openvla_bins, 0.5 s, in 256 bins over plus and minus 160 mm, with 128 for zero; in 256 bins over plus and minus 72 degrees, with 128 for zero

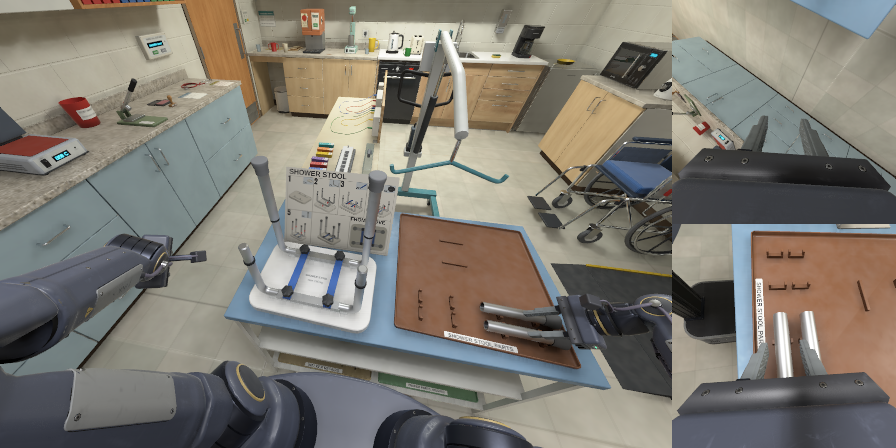R 529 270 619, -55 38 74, 24 -78 58, 44. L -435 100 586, -42 19 89, 3 98 -20, 45. Base. Camera 728, 0 -70 -71

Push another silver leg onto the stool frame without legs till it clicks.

141 142 134 127 127 128 103 128 128 128 128 128 128 105 128 128 128
